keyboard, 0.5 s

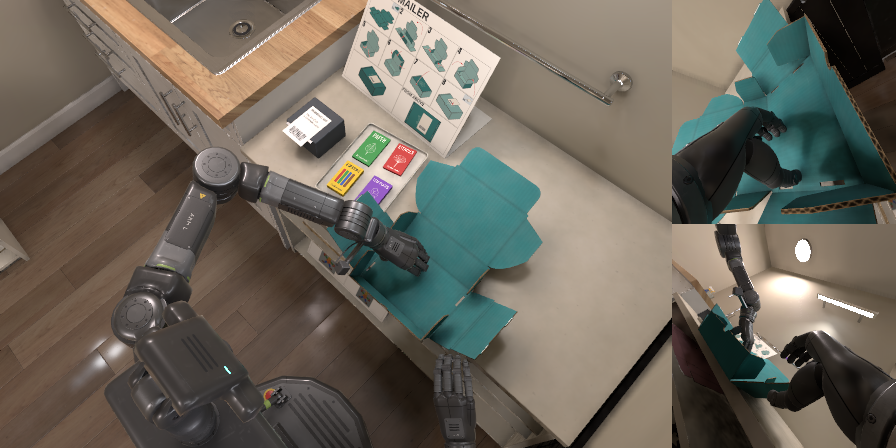R 139 1119 215, 16 39 91, -27 -87 42, 55, tips 15 12 124, 21 82 125, 4 81 125, -13 82 122, -28 84 109. L 60 1180 485, 12 97 22, -87 -1 50, 65, tips 15 -7 125, 21 -87 125, 5 -87 125, -12 -87 122, -27 -88 109. Base. Camera 1979, -8 89 45, 100 9 0

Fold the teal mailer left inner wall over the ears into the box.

R> a12 r18 w47 k10 e2 l10 x13 thumb 0 7 0 index 0 -7 0 middle 0 -5 0 ring 0 -8 0 little 0 -9 0 L> x2
